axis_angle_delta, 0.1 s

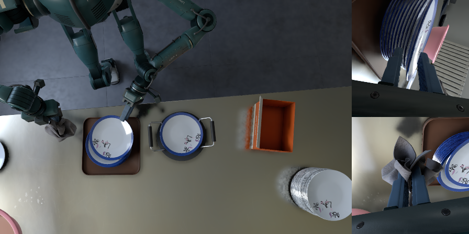R 463 -210 1007, 17 -3 -99, 8 100 -2, 7. L 513 25 906, 61 -68 -41, 26 -31 91, 24. Base. Camera 716 200 2000, -13 2 -99, 29 96 -2

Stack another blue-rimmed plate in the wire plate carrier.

right position: 0.0 0.0 0.0; gripper: 0.6
left position: 1.0 -1.1 -1.0; rotation: 0.45 -0.69 -0.57 0.1
base: 0.0 0.0 0.0
